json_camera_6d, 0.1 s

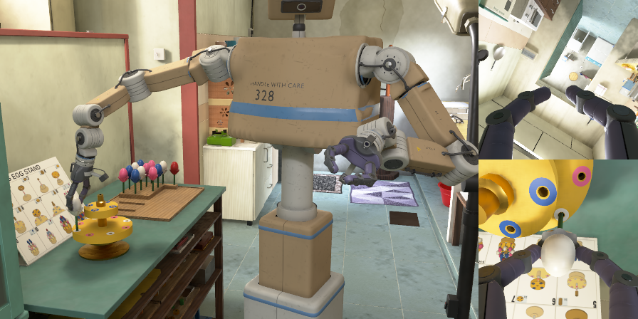R -538 144 1607, -29 90 32, -24 26 -94, 37, tips 0 -27 146, 0 27 147. L 186 25 878, -49 33 -81, 78 58 -23, 16, tips 0 16 146, 0 -16 147. Base. Camera 691, -1 -97 -23
{"right": {"position": [-0.538, 0.144, 1.607], "rotation": [0.927, 0.349, -0.139, -0.238, 0.260, -0.936], "gripper": 0.037, "thumb": [0.000, -0.027, 0.146], "index": [0.000, 0.027, 0.147]}, "left": {"position": [0.186, 0.025, 0.878], "rotation": [-0.396, 0.741, 0.542, 0.778, 0.584, -0.232], "gripper": 0.016, "thumb": [0.000, 0.016, 0.146], "index": [0.000, -0.016, 0.147]}, "base": [0.000, 0.000, 0.000]}

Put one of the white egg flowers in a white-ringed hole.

{"right": {"position": [-0.538, 0.130, 1.603], "rotation": [0.927, 0.348, -0.139, -0.238, 0.260, -0.936], "gripper": 0.052, "thumb": [0.000, -0.034, 0.146], "index": [0.000, 0.035, 0.147]}, "left": {"position": [0.186, 0.025, 0.878], "rotation": [-0.395, 0.742, 0.541, 0.778, 0.584, -0.233], "gripper": 0.016, "thumb": [0.000, 0.017, 0.146], "index": [0.000, -0.016, 0.147]}, "base": [0.000, 0.000, 0.000]}
